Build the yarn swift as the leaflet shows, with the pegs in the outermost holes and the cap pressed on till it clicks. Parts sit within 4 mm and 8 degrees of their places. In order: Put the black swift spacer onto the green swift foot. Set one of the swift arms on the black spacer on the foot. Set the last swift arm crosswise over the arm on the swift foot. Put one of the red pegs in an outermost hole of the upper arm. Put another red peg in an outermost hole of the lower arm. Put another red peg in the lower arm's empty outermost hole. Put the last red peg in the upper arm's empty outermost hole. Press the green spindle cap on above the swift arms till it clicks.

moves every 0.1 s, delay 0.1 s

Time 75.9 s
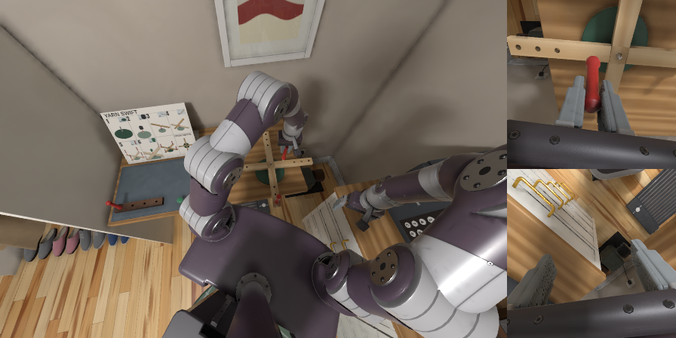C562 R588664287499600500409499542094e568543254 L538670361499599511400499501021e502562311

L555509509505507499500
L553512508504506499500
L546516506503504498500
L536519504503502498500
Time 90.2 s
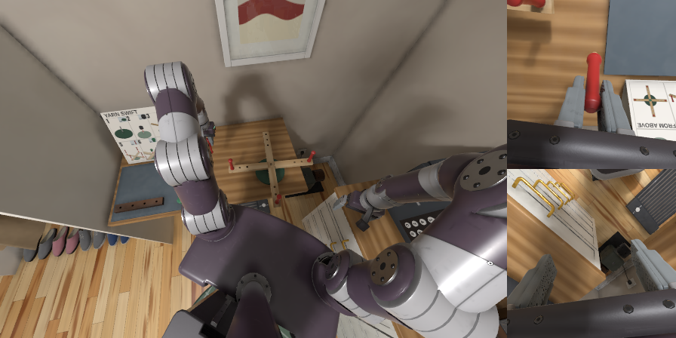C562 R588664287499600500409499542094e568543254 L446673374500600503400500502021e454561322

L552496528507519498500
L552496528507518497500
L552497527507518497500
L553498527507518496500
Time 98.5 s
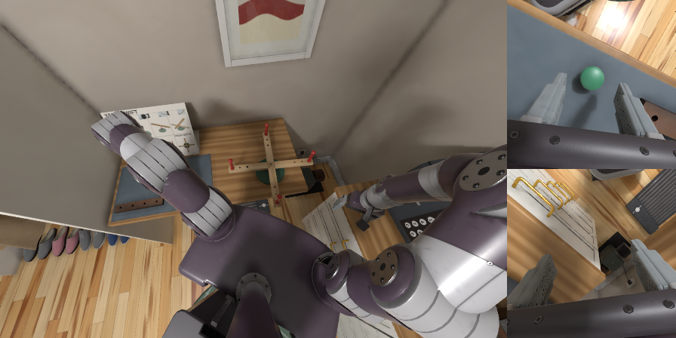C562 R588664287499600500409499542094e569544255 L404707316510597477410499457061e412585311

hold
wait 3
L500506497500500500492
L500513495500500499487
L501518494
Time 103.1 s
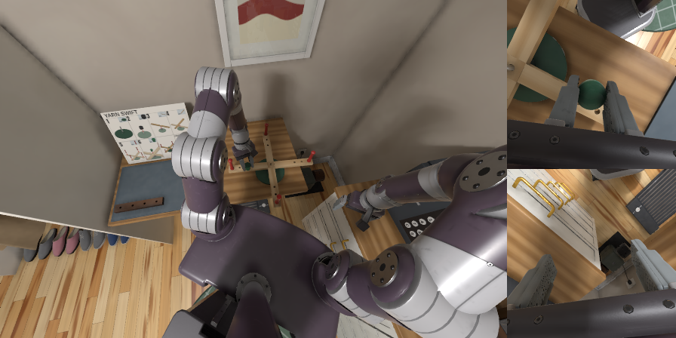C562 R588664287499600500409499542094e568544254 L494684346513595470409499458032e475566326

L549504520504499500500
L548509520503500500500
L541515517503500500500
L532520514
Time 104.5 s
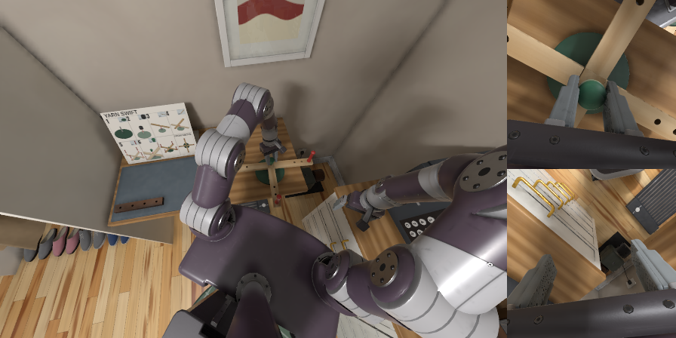C562 R588664287499600500409499542094e568543254 L521694358512596476410500457032e494579330

L500503498
L500504498
L500505498
L500506498
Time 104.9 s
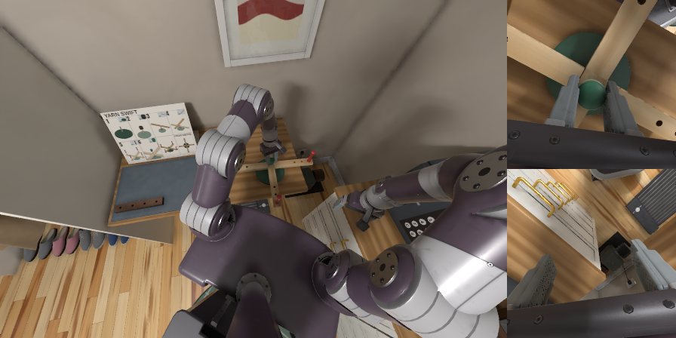C562 R588664287499600500409499542094e568543254 L521695358511596476410500457032e495580331

L499506498
L499506498
L499506497
L500506498
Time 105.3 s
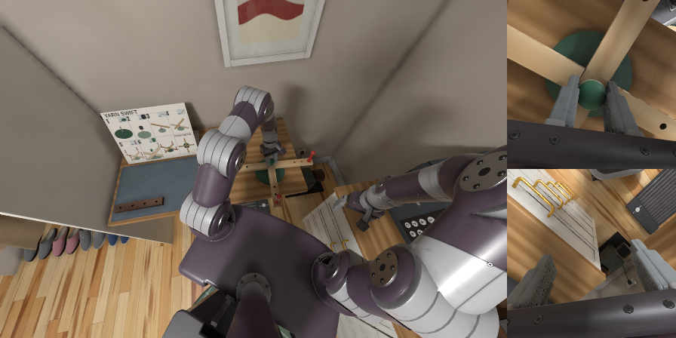C562 R588664287499600500409499542094e568543254 L521698358511596476410500457032e495582332

L500506498
L500505498
L499508497
L500508497
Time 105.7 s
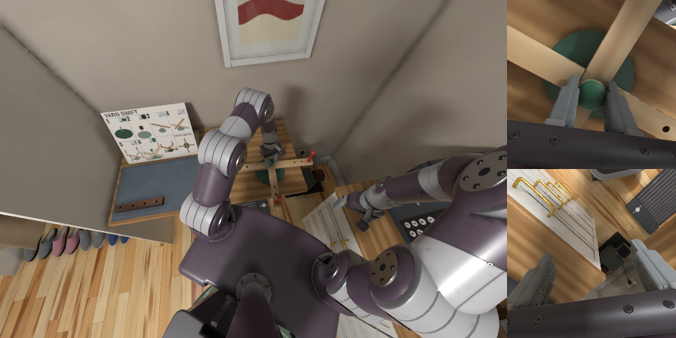C562 R588664287499600500409499542094e568544255 L522699359511597476410500457032e496584333

R499501499 L499501498500500500500
hold
hold
hold
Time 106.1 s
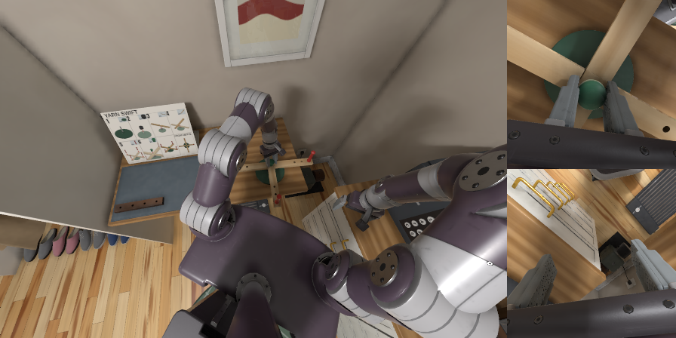C562 R587664287499600500409499542094e568544255 L521699358511596476410500457032e495584332

hold
hold
L500499497
L500497497
hold
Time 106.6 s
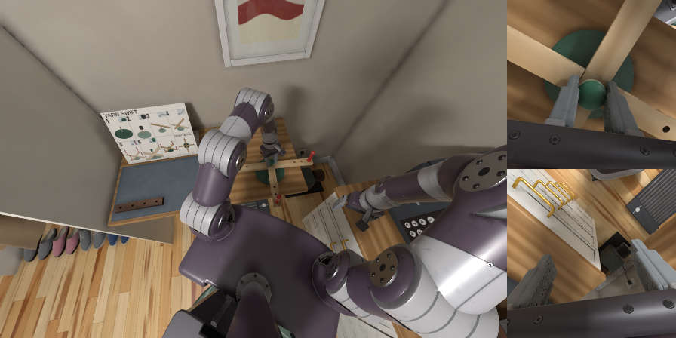C562 R587664287499600500409499542094e568544254 L521699358511597477410500457032e495583332

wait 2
L499499496
hold
L499499496500500500500
hold
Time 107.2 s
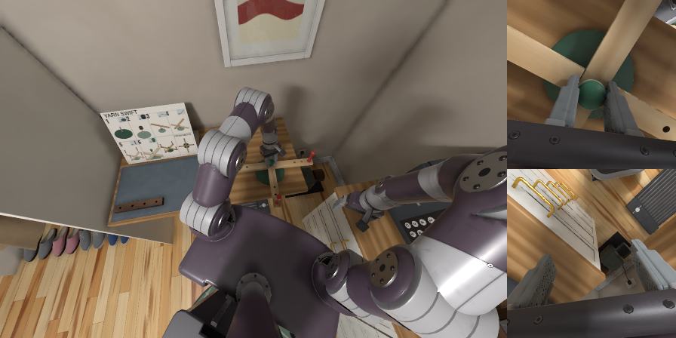C562 R587664286499600500409499542094e568543254 L521699358511597477410500457032e495583331

L499499496500500500526
hold
hold
hold
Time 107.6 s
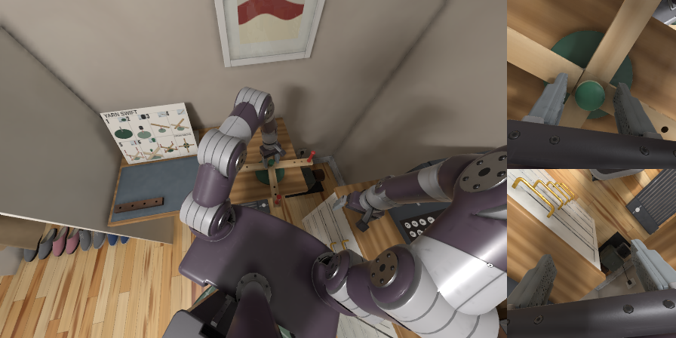C562 R587664286499600500409499542094e568543254 L521699358511597477410500457058e495583332

L500497499
L500490500
L500479499500500499500
L499468497
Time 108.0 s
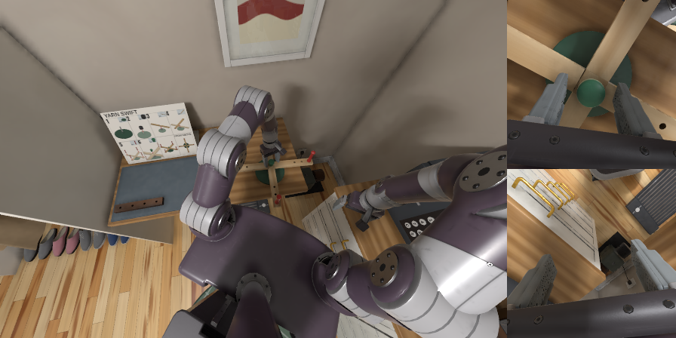C562 R587664287499600500409499542094e568544254 L521696358511597477410500457058e495582331

L497461494
L493458489
L491457484
L490461482
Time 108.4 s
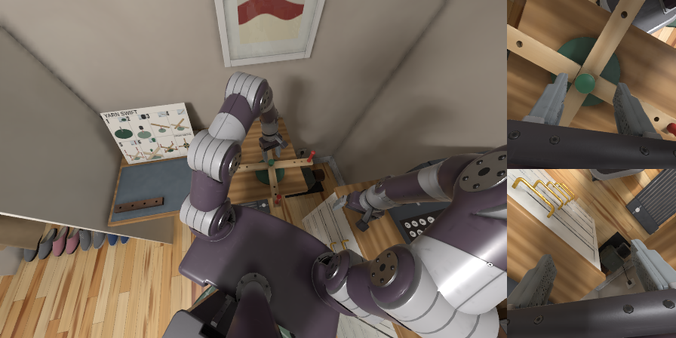C562 R587664287499600500409499542094e568544254 L520679356512597477410501457058e492569325

L490468483
L492477487
L495486491
L497494495
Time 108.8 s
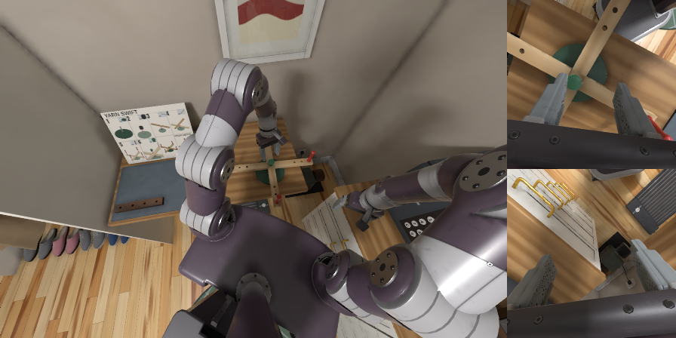C562 R587664287499600500409499542094e568544255 L517667350512597477410501457058e488558317

hold
hold
hold
hold
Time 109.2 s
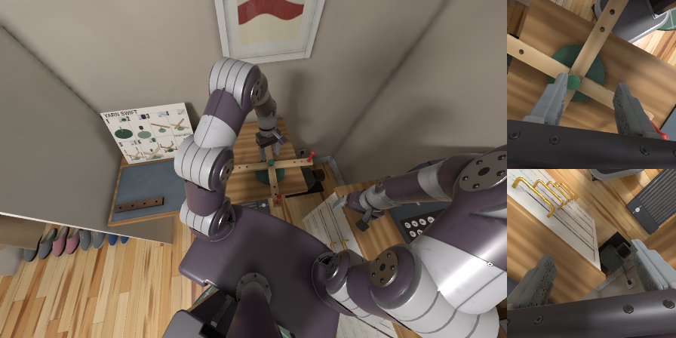C562 R587664287499600500409499542094e568544254 L516666350512597477410501457058e487556316

hold
hold
L499500498
hold
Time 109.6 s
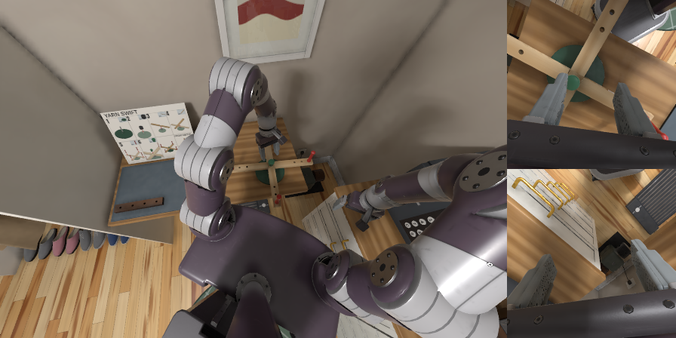C562 R587664287499600500409499542094e568544254 L516666350512597477410501457058e487556316

hold
hold
hold
hold
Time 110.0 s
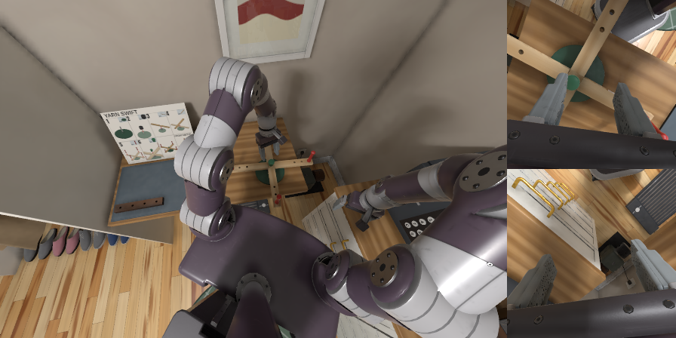C562 R587664287499600500409499542094e568544254 L516666350512597477410501457058e487556316

done
